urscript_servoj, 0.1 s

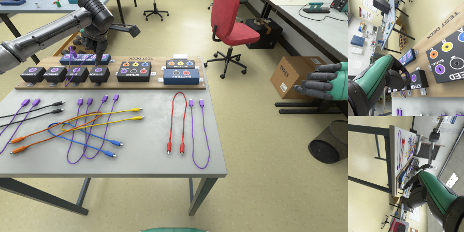R joints 126 102 -115 112 139 -54 -133, 483 -342 133, 80 21 -56, -26 97 0, 12, tips 15 27 124, 15 66 125, 7 43 74, -10 40 66, -21 39 60. L joints 92 34 -76 72 37 -87 44, 688 279 88, -8 38 -92, -96 -28 -4, 2, tips 13 -34 125, 16 -58 126, 7 -45 63, -10 -43 56, -22 -42 51. Torso joints 197. Base. Head 0 40. Camera 162 0 399, 64 0 -77, 0 -100 0
servoj([2.2073, 1.7884, -2.0061, 1.9514, 2.4273, -0.9349, -2.3137]) # right
rq_move(222) # right
set_thumb([0.015, 0.027, 0.124]) # right
set_index([0.015, 0.066, 0.125]) # right
set_middle([0.007, 0.043, 0.074]) # right
set_ring([-0.010, 0.040, 0.066]) # right
set_little([-0.021, 0.039, 0.060]) # right
servoj([1.6031, 0.5878, -1.3302, 1.2503, 0.6400, -1.5204, 0.7729]) # left
rq_move(249) # left
set_thumb([0.013, -0.034, 0.125]) # left
set_index([0.016, -0.058, 0.126]) # left
set_middle([0.007, -0.045, 0.063]) # left
set_ring([-0.010, -0.043, 0.056]) # left
set_little([-0.022, -0.042, 0.051]) # left
set_torso([0.197])
set_base([0.000, 0.000, 0.0000])
set_head([0.0004, 0.6966])

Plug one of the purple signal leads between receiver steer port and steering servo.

servoj([2.2074, 1.7889, -2.0055, 1.9521, 2.4260, -0.9348, -2.3126]) # right
set_middle([0.006, 0.043, 0.074]) # right
servoj([1.5490, 0.6955, -1.1793, 1.2908, 0.8059, -1.3801, 0.7617]) # left
rq_move(255) # left
set_thumb([0.016, -0.052, 0.119]) # left
set_index([0.019, -0.041, 0.121]) # left
set_middle([0.007, -0.045, 0.062]) # left
set_little([-0.021, -0.041, 0.051]) # left
set_base([0.000, 0.000, -0.0001])
set_head([0.0031, 0.6955])
